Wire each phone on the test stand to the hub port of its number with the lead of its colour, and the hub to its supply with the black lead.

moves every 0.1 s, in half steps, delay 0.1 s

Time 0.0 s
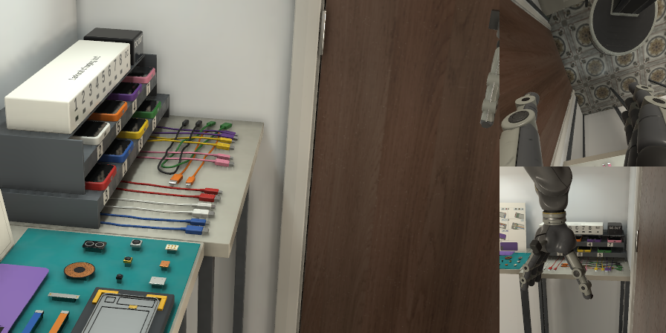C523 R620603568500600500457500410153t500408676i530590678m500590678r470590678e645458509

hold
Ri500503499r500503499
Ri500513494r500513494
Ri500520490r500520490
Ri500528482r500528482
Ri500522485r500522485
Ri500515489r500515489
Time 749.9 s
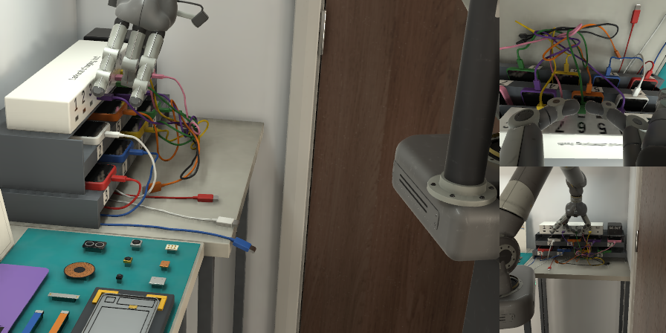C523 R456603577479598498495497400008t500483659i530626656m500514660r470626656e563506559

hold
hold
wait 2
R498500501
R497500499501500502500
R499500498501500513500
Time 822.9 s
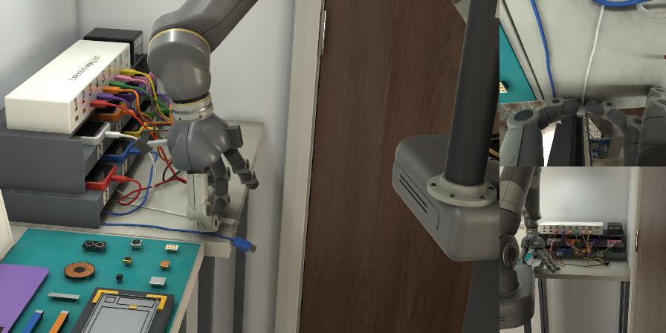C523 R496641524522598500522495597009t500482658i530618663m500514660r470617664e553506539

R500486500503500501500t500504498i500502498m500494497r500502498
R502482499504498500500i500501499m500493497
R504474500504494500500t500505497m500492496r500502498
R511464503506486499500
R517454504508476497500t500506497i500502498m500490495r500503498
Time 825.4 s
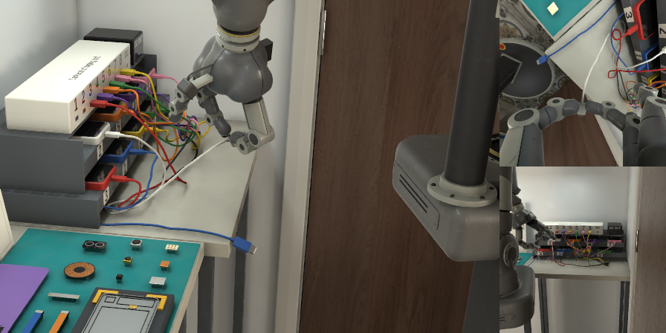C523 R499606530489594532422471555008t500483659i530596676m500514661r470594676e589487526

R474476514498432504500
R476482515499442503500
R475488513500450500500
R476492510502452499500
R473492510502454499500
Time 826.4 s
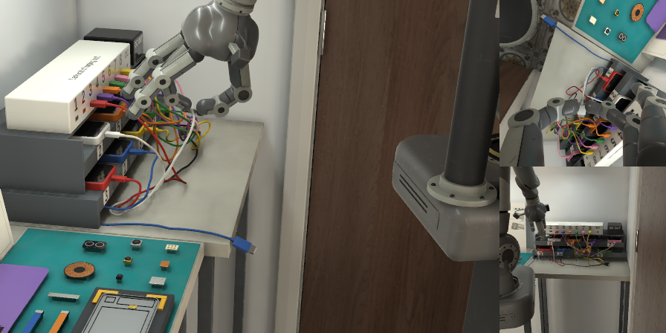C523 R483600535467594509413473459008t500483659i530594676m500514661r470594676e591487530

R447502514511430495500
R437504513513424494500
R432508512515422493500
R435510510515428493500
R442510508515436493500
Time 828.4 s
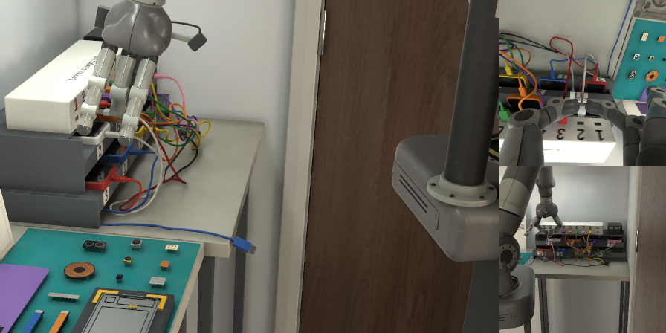C523 R457603540479598498495497400008t500483659i530618663m500514661r470618663e564501550

hold
hold
hold
Re497496488
Re496492474
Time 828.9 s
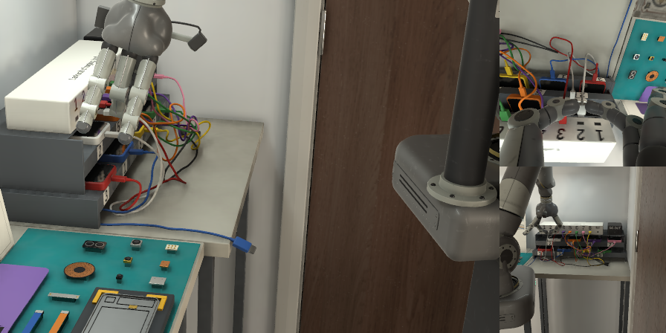C523 R457604540479598498495497400008t500483659i530621661m500514661r470621660e564501549

R501500497e496492472
Re497494473
R500500500e497496473
R500498500e498498482
Re499498494
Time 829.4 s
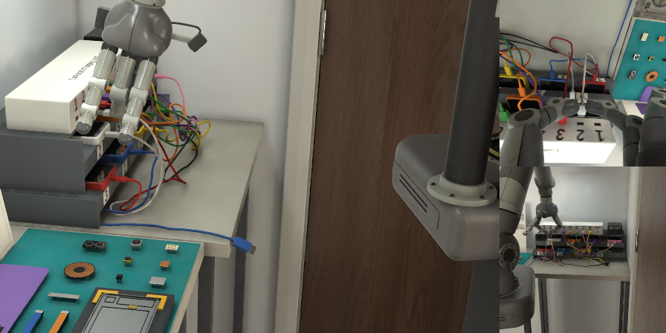C523 R457604539479598498495497400008t500483659i530621661m500514661r470621661e564499542

hold
hold
hold
hold
R491498501
R483498503
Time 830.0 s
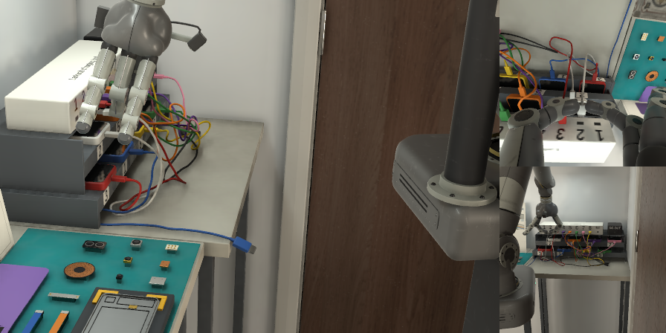C523 R457603540479598498495497400008t500483659i530621661m500514661r470621661e563500542

R481498503
R482500502
R485502502
R489504502
R494502501
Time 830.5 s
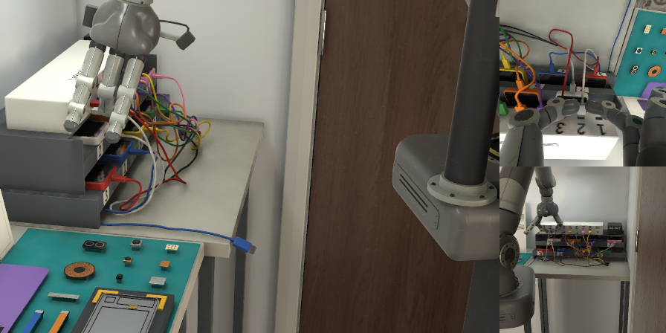C523 R452604540479598498495497400008t500483659i530621661m500514661r470621661e560502543

R497500499
R498500501
hold
hold
hold
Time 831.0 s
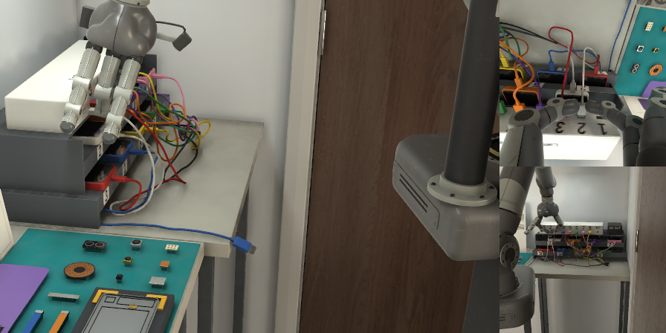C523 R452604540479598498495497400008t500483659i530621661m500514661r470621661e559502543

R498500501
R497500499498500501500
R497500499500500512500
R500500500503500524500
R502500499505502535500
R502502499506504539500
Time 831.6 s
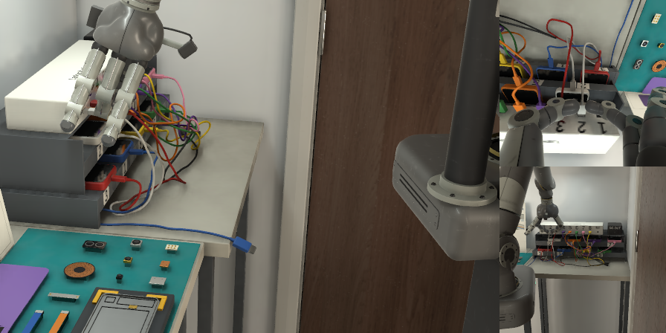C523 R451604540463593500494498400008t500483659i530621661m500514661r470621661e566498542

R502502499507504541500
R500500500507502541500
R499500498505502530500
R499500498503502519500
R497500499504502514500
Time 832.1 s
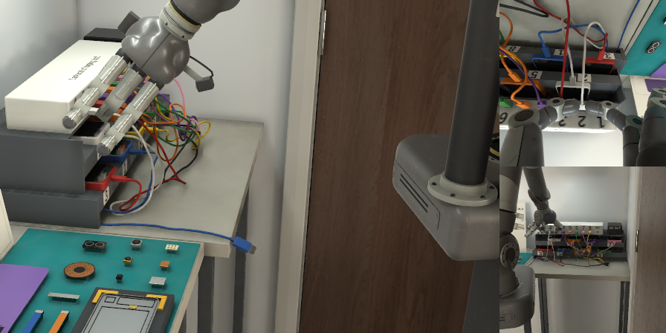C523 R451604540437577505492500400008t500483659i530621661m500514661r470621661e575492534

R497498499503500512500
R497498499503500508500
R498500501
hold
R498500501500500500500
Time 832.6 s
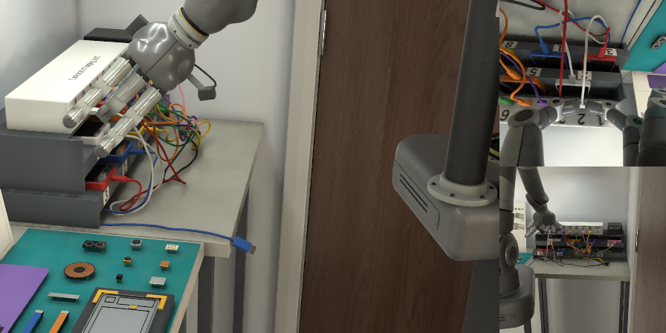C523 R451604540432573507491501400008t500483659i530621661m500514661r470621661e575492530

hold
Rt500502499i500504496m500497499r500504496
R494500501t500506497i500502498m500492496r500502499
R489500502t500509495i500498501m500487493r500498501
R484502501t500513492i500495504m500480488r500495504
R481502500t500515491i500494505m500478486r500492506
R478500502t500516491i500496503m500476485r500492506
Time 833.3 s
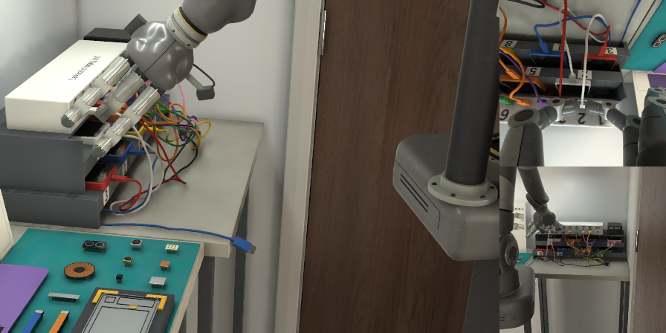C523 R450604540432573507491501400008t500483658i530614666m500514660r470618663e574492530

R478502502i500497502r500492506
Ri500497502r500492505
Ri500497502r500492505
Ri500497502
Rr500494503
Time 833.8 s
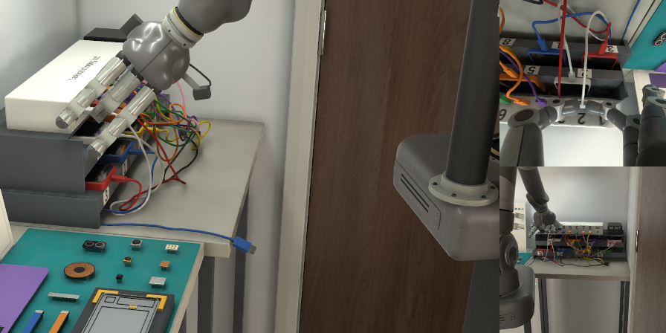C523 R449604540432573507491501400008t500483658i530609670m500514660r470606671e573492530

hold
Ri500498501r500495502
Rt500512493i500499500m500481489
R491500501t500504498m500493497r500501500
R498500501t500499500i500502499m500501500r500503499
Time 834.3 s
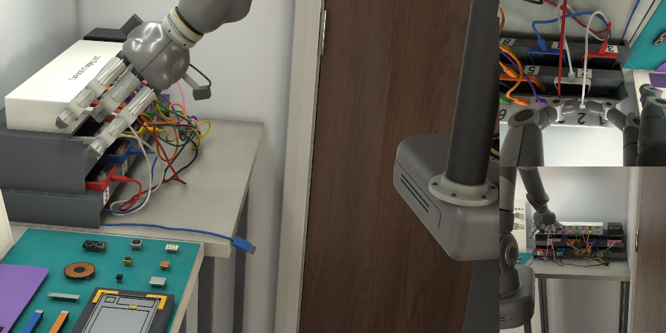C523 R449604540432573507491501400008t500483658i530606671m500514660r470599674e574492530

R500500500t500498500m500502500
R503500501t500496500m500503500
R506494501t500497500i500501500m500503500r500502499
R509486499501500497500i500508494r500512492
R512480497501502487500r500515490
